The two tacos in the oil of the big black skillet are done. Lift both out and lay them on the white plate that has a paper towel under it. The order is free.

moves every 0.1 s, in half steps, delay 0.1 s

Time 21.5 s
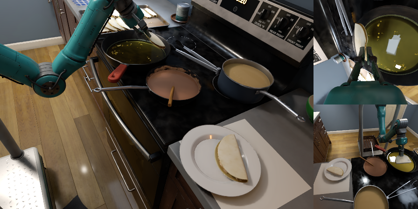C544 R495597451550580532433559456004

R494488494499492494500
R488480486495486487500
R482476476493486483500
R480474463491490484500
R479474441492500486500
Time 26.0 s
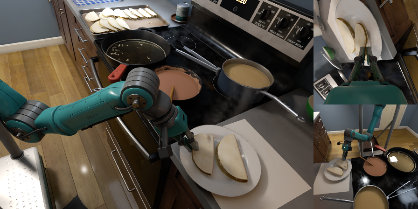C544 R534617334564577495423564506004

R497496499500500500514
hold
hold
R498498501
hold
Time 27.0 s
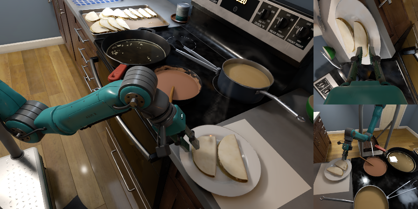C544 R532616335564577495423564506020

R458458502500500500540
R458440502500500500540
R462428502500500500540
R470428503500500500533
R476436502
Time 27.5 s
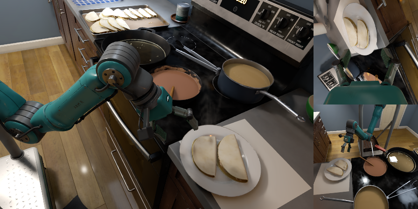C544 R522604335564577495424564506082

R484448500
R488462500
R494480501
R497492499
hold
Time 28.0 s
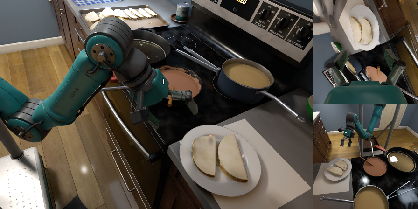C544 R519592336564577495424564506096

hold
hold
hold
hold
hold
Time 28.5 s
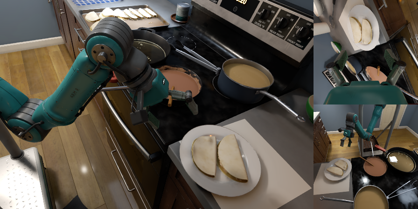C544 R519592335564577495424564506096

hold
hold
hold
hold
hold
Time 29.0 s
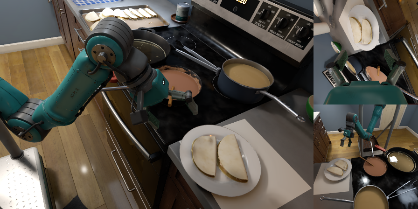C544 R519592335564577495423564506096

hold
hold
hold
hold
hold
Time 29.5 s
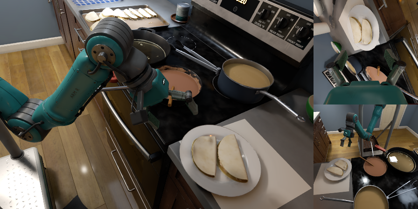C544 R519592335564577495423564506096

done
